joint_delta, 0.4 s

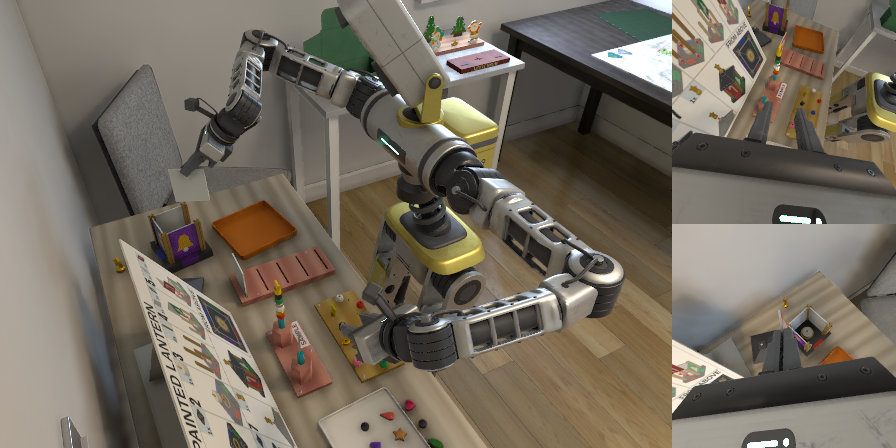R joints 117 41 -103 112 -115 89 93, 524 -204 305, 64 -29 -71, -40 -91 0, 2. L joints 21 94 -19 97 -33 78 -80, 379 341 262, 13 -80 -58, -99 -16 0, 32. Torso joints 469. Base. Camera 678 885 1003, -34 -69 -64, -89 45 -1

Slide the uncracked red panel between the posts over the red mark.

R466446477392489570600498 B500500500
